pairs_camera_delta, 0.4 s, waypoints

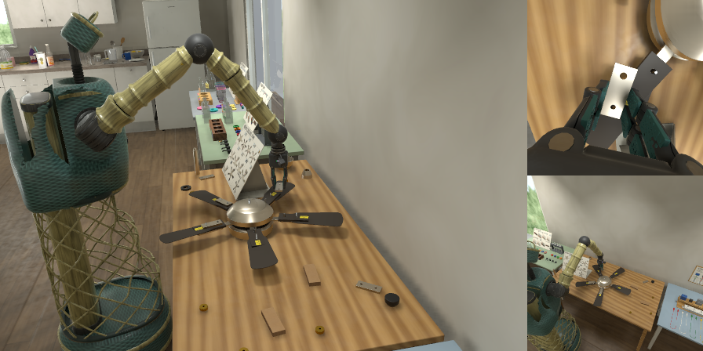R 71 33 2025, 5 92 39, -99 0 13, 31. Base. Camera 1708, -4 -92 -39

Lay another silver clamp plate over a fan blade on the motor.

position x=-22 y=+32 z=-36 rotation rx=+0.2 ry=+18.6 rz=+8.2 grip=-10 | base forward=+0 left=+0 turn_left=+0.0
